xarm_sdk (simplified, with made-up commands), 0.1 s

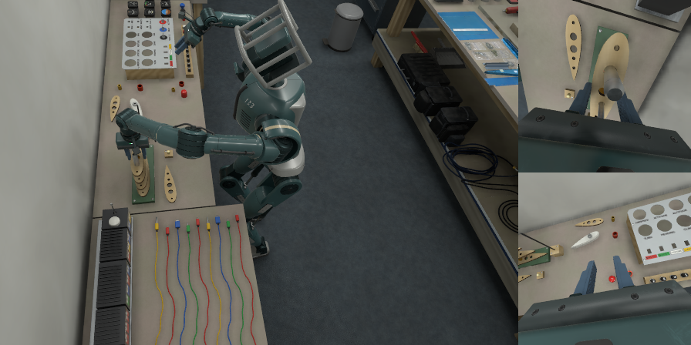R 362 -441 281, 67 0 -75, 0 -100 0, 32. L 546 79 179, 0 0 -100, 100 1 0, 45. Base. Camera 346 1002 1357, -18 -55 -81, -98 16 11
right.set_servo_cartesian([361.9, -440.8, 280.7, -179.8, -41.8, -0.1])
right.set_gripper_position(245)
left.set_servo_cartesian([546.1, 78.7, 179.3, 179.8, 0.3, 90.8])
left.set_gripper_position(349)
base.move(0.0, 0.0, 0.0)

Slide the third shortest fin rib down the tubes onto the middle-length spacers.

right.set_servo_cartesian([361.8, -440.8, 280.7, -179.8, -41.8, -0.1])
left.set_servo_cartesian([546.0, 78.7, 170.3, 179.8, 0.3, 90.9])
left.set_gripper_position(253)
base.move(-0.1, 0.1, 0.0)
